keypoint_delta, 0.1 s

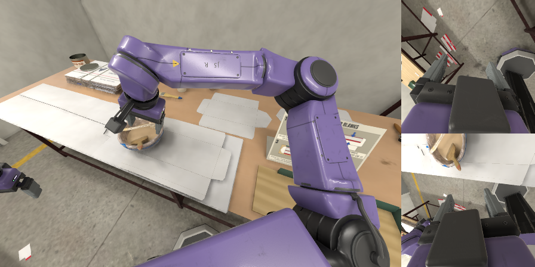R -170 299 287, -30 93 22, 93 33 -13, 72. L -577 436 120, -33 94 -8, 91 34 23, 94. Base. Head -17 50. Camera 1545, 0 76 64, 100 0 0

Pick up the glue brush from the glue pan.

R485580485491462550457491523 L500500500 B500500500
